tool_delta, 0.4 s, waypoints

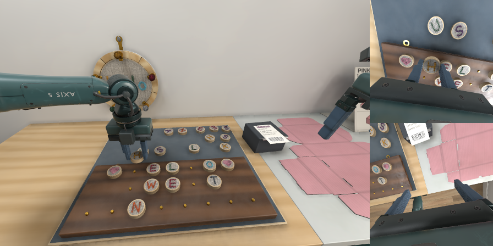R 358 183 260, 0 99 14, 100 -1 7, 110. L -148 327 337, 0 100 -1, 100 0 3, 40. Base. Camera 412, 0 53 85, 100 0 0

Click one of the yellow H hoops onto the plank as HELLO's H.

R500500500 L493491500500500512490 B500500500
